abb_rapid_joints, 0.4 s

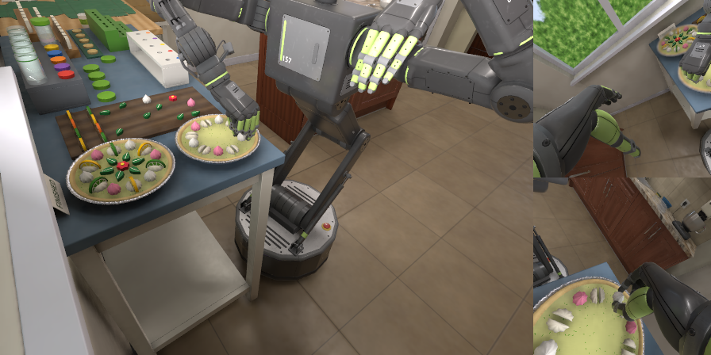R joints 106 19 -106 97 132 -49 -48, 384 63 923, -1 1 -100, -33 94 1, 10, tips 16 28 124, 16 62 125, 7 44 67, -10 42 59, -22 41 54. L joints 113 76 -51 128 104 -112 53, 297 308 1145, 0 0 -100, -100 0 0, 96, tips 15 12 123, 21 -106 124, 4 -106 125, -13 -107 122, -28 -104 102. Torso joints 338. Base. Camera 809 503 1339, -57 -47 -68, -69 72 8
T_ROB_R: MoveAbsJ [105.9,19.0,-106.1,96.8,131.6,-49.3,-48.2], vmax, fine, tool0;
T_ROB_R: g_MoveTo 10.1;
T_ROB_R: Set_thumb [16.2,28.2,124.2];
T_ROB_R: Set_index [15.6,62.2,125.5];
T_ROB_R: Set_middle [6.8,44.4,66.8];
T_ROB_R: Set_ring [-10.0,41.8,59.3];
T_ROB_R: Set_little [-21.6,40.8,53.8];
T_ROB_L: MoveAbsJ [113.1,76.4,-51.0,127.6,103.6,-112.1,52.8], vmax, fine, tool0;
T_ROB_L: g_MoveTo 96.0;
T_ROB_L: Set_thumb [15.1,12.0,123.1];
T_ROB_L: Set_index [21.1,-105.7,124.2];
T_ROB_L: Set_middle [4.0,-106.2,125.3];
T_ROB_L: Set_ring [-12.5,-106.9,121.5];
T_ROB_L: Set_little [-28.1,-104.4,102.2];
Set_torso [338.1];
Set_base [0.0,0.0,0.0];

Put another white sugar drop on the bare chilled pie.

T_ROB_R: MoveAbsJ [104.2,18.8,-106.9,97.2,129.9,-47.8,-48.3], vmax, fine, tool0;
T_ROB_R: g_MoveTo 9.5;
T_ROB_R: Set_thumb [16.2,27.2,124.2];
T_ROB_R: Set_index [15.7,63.3,125.6];
T_ROB_R: Set_middle [6.8,44.5,66.7];
T_ROB_R: Set_ring [-10.5,41.4,59.9];
T_ROB_R: Set_little [-20.7,40.0,54.3];
